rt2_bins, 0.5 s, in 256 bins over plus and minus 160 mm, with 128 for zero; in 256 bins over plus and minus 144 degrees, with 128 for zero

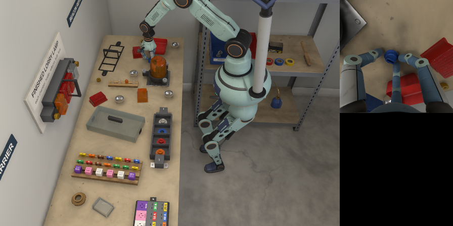R 435 -295 25, 0 -1 -100, 24 -97 1, 30, tips 0 -43 147, 12 7 147, -11 7 146. Base. Camera 506 1306 1323, -8 -65 -76, -99 12 0

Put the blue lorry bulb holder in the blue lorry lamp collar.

0 128 128 128 128 128 128 221 128 137 128 127 128 128 129 127 128 128 128 128
